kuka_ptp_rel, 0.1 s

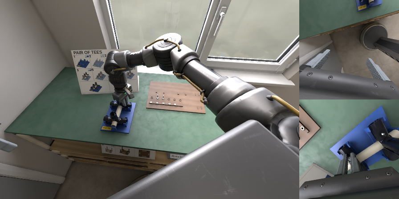R joints 89 5 -110 69 -71 6 122, 587 -87 76, 0 0 -100, -54 84 0, 10. L joints 136 42 -119 127 -73 28 -69, 421 290 334, 0 0 -100, -87 -50 0, 110. Torso joints 764. Base. Camera 120 -33 655, 57 -27 -77, -43 -90 0

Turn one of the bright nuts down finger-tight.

R: PTP_REL {A1 1.45, A2 -0.47, A3 -3.04, A4 0.67, A5 2.36, A6 2.12, A7 -9.61}
R: GRIP(14.6)
L: PTP_REL {A1 0.13, A2 -0.01, A3 0.03, A4 -0.06, A5 -0.07, A6 0.17, A7 -0.06}
SET_torso({t1 -1.1})
